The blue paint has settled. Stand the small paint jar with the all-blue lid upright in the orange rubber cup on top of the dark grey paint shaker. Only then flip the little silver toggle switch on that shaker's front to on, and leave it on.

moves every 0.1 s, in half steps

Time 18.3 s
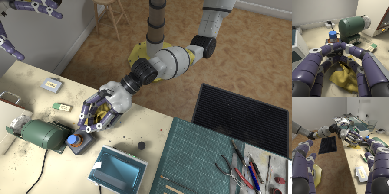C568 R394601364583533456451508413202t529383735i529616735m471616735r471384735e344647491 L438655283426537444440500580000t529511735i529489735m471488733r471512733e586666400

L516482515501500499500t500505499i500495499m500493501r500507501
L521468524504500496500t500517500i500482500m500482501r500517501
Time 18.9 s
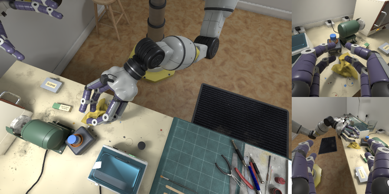C568 R394601364583533456451508413202t529383735i529616735m471616735r471384735e344647491 L446641292430548447439500580036t529531734i529470734m471469734r471531734e588663396

L530428532517500480500t500507500i500493500m500493500r500507500e485444446
L524444524513502484500e485452455
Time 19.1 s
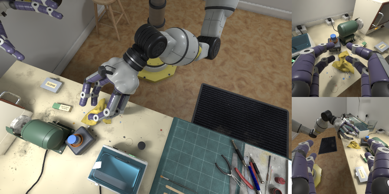C568 R394601364583533456451508413202t529383735i529616735m471616735r471384735e344647491 L449635295433553448439500579042t529534734i529466734m471466734r471534734e587658391

L514462517510502487500
L507482507m500500501
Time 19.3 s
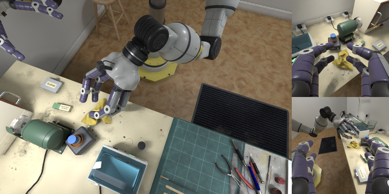C568 R394601364583533456451508413202t529383735i529616735m471616735r471384735e344647491 L451631297435558451440500580047t529537734i529464734m471463734r471537734e586655388

L501492501
Lt500499500m500501500r500499500
